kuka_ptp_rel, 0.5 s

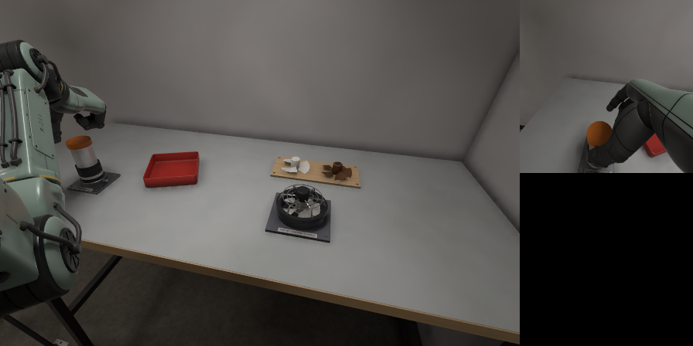R joints -81 13 113 -13 -81 58, 192 599 1034, -23 44 -87, 87 49 2, 58, tips 19 3 149, 20 107 150, 8 53 89, -13 48 79. Torso joints 722. Base. Camera 213 -198 1312, 49 68 -54, 82 -58 1

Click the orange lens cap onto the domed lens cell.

PTP_REL {A1 -0.08, A2 -4.71, A3 16.87, A4 0.00, A5 -11.79, A6 -2.63}
GRIP(56.9)
